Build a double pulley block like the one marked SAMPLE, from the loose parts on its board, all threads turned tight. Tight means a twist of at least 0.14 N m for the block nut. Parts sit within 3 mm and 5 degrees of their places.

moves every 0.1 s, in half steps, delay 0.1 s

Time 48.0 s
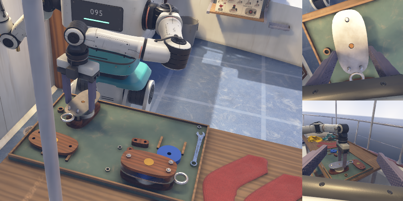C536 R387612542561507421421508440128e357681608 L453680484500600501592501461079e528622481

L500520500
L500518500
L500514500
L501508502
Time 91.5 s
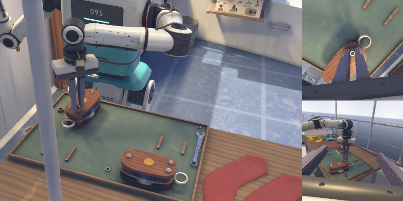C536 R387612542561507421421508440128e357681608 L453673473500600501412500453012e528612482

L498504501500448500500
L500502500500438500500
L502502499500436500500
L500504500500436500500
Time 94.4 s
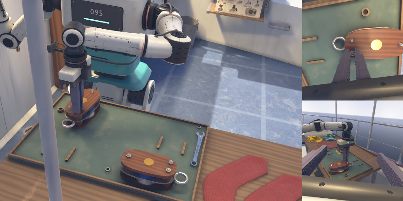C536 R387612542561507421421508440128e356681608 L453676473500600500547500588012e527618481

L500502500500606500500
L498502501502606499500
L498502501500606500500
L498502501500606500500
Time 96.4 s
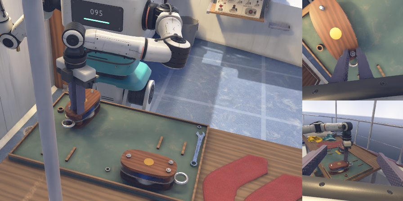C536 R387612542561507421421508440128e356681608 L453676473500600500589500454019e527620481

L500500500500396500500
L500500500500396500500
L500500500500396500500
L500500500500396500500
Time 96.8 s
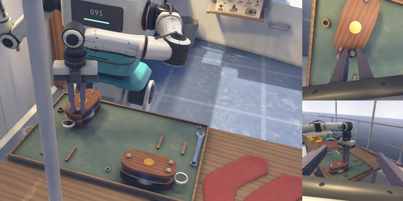C536 R387612542561507421421508440128e356681608 L453676473500600500595500532019e527619481

L500500500500394500500
L500500500500394500500
L500500500500396500500
L500500500500396500500
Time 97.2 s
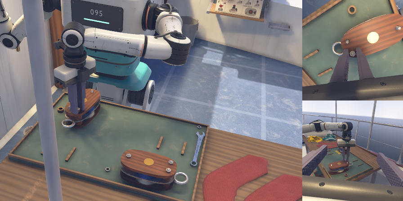C536 R387612542561507421421508440128e356681608 L453676473500600500543500590019e527618481

L500500500500396500500
L500500500500396500500
L500500500500394500500
L500500500498394501500
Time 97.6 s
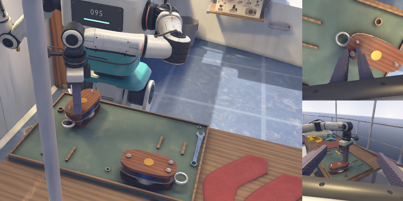C536 R387612542561507421421508440128e356681608 L453676473500600500464500593019e527617482

L500500500498396501500e503488501
L500500500500396500500
L500502500500396500500
L500502500500396500500
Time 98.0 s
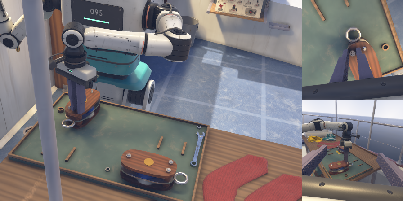C536 R387612542561507421421508440128e357681608 L453676473500600500408500539019e527615482

L500500500500394500500
L500500500500394500500
L500500500500396500500
L500500500500396500500
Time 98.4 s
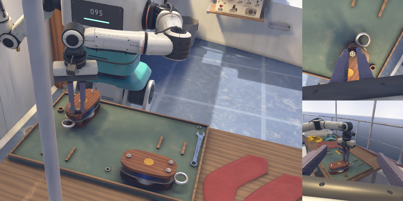C536 R387612542561507421421508440128e357681608 L453676473500600500408500461019e528614482

L500500500500396500500
L500500500500396500500e503484503
L500500500500418500500
L501500502500462500500
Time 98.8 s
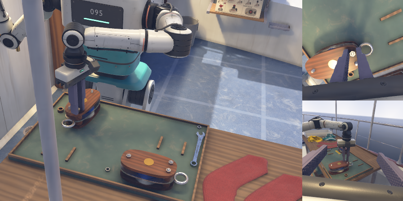C536 R387612542561507421421508440128e357681608 L453676473500600500458500409019e528612482

hold
hold
L499500498500500500488
hold
hold
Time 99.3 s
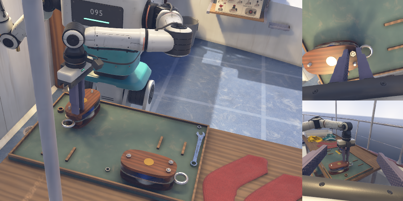C536 R387612542561507421421508440128e357681608 L453676473500600500462500408019e528611482

hold
hold
hold
L500500500500524500500
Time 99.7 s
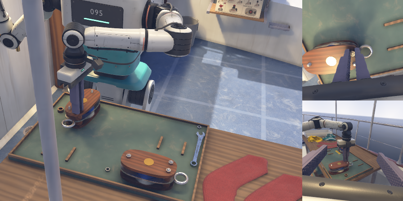C536 R387612542561507421421508440128e357681608 L453676473500600500462500408012e528612482

L500500500500566500500
L500502500500596500500
L500502500500604500500
L500502500500604500500
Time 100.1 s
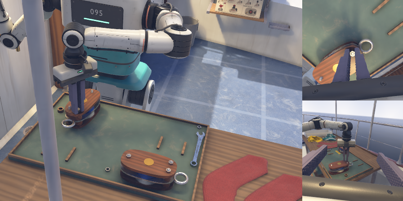C536 R387612542561507421421508440128e357681608 L453676473500600500414500449012e528613482

L500502500500604500500
L500502500500606500500
L500500500500606500500
L500500500500604500500
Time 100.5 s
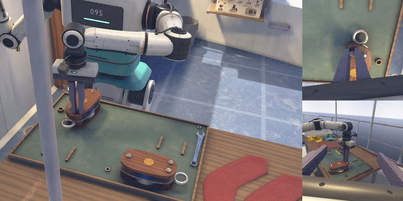C536 R387612542561507421421508440128e357681608 L453676473500600500404500527012e528615482

L500500500500604500500
L500502500500606500500
L500502500500606500500
L500502500500604500500
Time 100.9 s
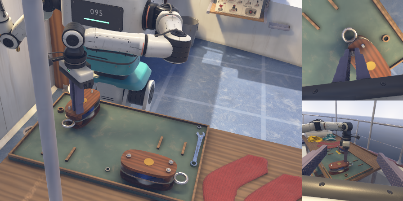C536 R387612542561507421421508440128e357681608 L453676473500600500453500588012e527617482

L500502500500604500500
L500502500500606500500
L500502500500606500500
L500502500500604500500
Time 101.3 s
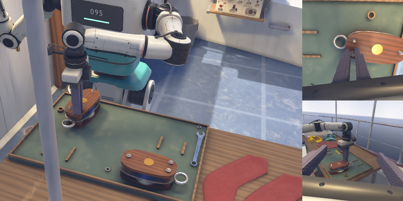C536 R387612542561507421421508440128e357681608 L453676473500600500531500595012e527618481

L500500500500604500500
L500500500500606500500
L498502501500606500500
L501502502500604500500e496496500
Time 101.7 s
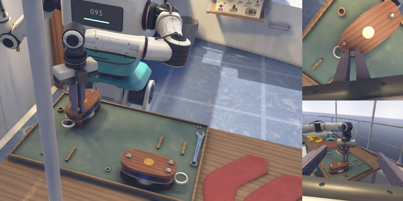C536 R387612542561507421421508440128e357681608 L453676473500600500590500543012e527620481

L501502502500604500500
L501502502500606500500
L501502502500606500500
L501502502500604500500
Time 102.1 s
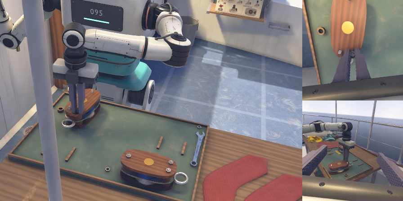C536 R387612542561507421421508440128e357681608 L453676473500600500594500465012e527620481

L501502502499604498500
L501502502499582498500
L501502502502540499500
hold
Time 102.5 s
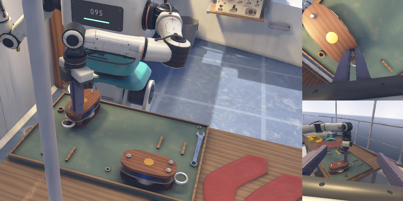C536 R387612542561507421421508440128e357681608 L453676473500600500560500420012e527620481

hold
L501500502500498500510
L501500502500498500507
hold
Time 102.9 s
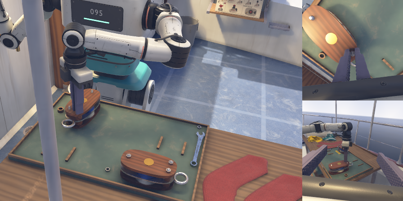C536 R387612542561507421421508440128e357681608 L453676473500600500560500420022e527620481

L500500500
L499500498500492500500
L499500498500456500500
L500500500500416500500
